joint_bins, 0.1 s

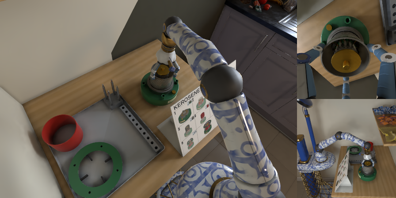R joints 7 50 -21 58 19 73 -59, 642 -169 1018, 4 2 -100, 83 55 4, 111, tips 0 -66 147, 54 31 147, -55 30 147. Torso joints 571. Base. Camera 264 264 1636, 39 -37 -84, -62 -78 5

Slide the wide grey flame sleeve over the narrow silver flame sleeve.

128 128 128 127 128 129 128 203 128 128 128 129 128 128 128 129 128 128 128 128 128
